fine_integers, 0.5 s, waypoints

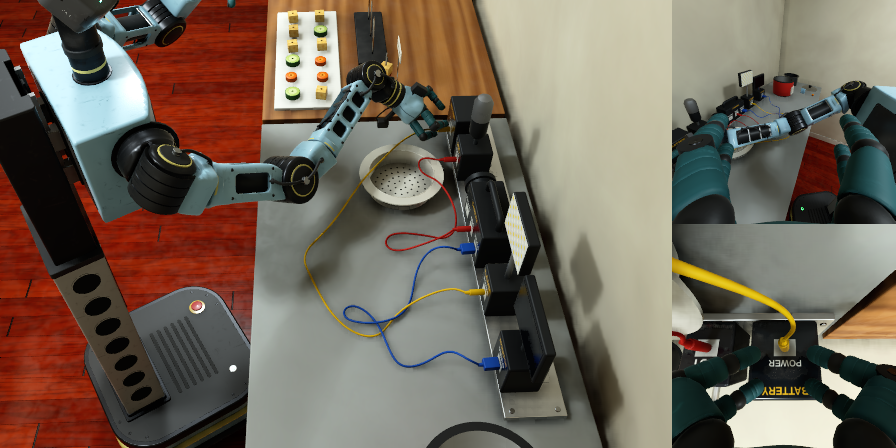R 734 -181 931, 70 -40 -59, 50 87 0, 40, tips 19 -28 112, 19 28 113, -19 28 112, -19 -28 112. L 431 66 1239, -18 -96 -22, -98 16 11, 112, tips 19 66 131, 19 -66 131, -19 -66 131, -19 66 131. Base. Camera -92 -1047 1981, 34 54 -77, 85 -53 0
73401,-18083,93074,5732,21453,-2943,3992,1857,-2806,11227,1857,2806,11254,-1857,2810,11233,-1857,-2813,11236,43132,6649,123872,12833,-13795,8995,11170,1860,6610,13104,1857,-6615,13100,-1857,-6615,13100,-1857,6614,13101,0,0,0

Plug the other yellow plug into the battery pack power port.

67137,-14506,100197,6044,22581,-2589,3995,1857,-2881,11231,1857,2836,11264,-1857,2864,11242,-1857,-2852,11246,43110,6652,123879,12849,-13806,8988,11170,1860,6612,13103,1857,-6615,13100,-1857,-6616,13100,-1857,6616,13100,0,-1,0
